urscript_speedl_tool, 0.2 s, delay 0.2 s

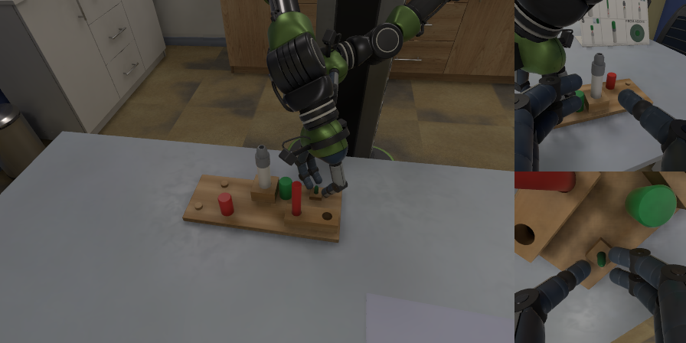R 83 480 430, 0 100 0, -58 0 81, 17, tips 0 -18 145, 12 16 146, -12 16 146. L 55 371 557, -56 16 -81, -82 0 57, 34, tips 0 26 145, 12 -25 147, -12 -25 147. Base. Camera 520, -6 71 70, 100 8 0

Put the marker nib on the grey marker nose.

speedl(in_tool([0.000, 0.000, 0.000, 0.00, 0.00, 0.00]), a=5) # right
rq_move(244) # right
set_thumb([0.000, 0.007, 0.001]) # right
set_index([0.000, -0.010, 0.001]) # right
set_middle([0.000, -0.005, 0.001]) # right
speedl(in_tool([0.000, 0.000, 0.000, 0.00, 0.00, 0.00]), a=5) # left
rq_move(187) # left
set_thumb([0.000, 0.000, 0.000]) # left
set_index([0.000, 0.000, 0.000]) # left
set_middle([0.000, 0.000, 0.000]) # left
set_base([0.000, 0.000, 0.00])
